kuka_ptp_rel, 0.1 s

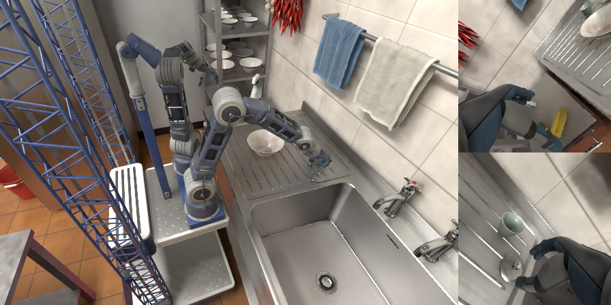R joints 4 14 -7 113 14 13 -15, 713 -207 973, 5 -1 -100, 99 -14 5, 45, tips 13 11 104, 20 68 105, 5 68 105, -9 34 56. L joints 53 -7 -17 110 35 67 -81, 406 421 1119, 0 0 -100, -100 0 0, 81, tips 13 10 103, 18 -89 104, 3 -89 105, -11 -90 102. Torso joints 440. Camera 111 -768 1725, 24 70 -68, 94 -33 -1

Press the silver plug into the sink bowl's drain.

R: PTP_REL {A1 1.02, A2 1.42, A3 1.16, A4 -0.02, A5 0.70, A6 -1.43, A7 -0.78}
R: GRIP(35.8)
R: SET_thumb({thumb_x 0.0, thumb_y -1.6, thumb_z 0.0})
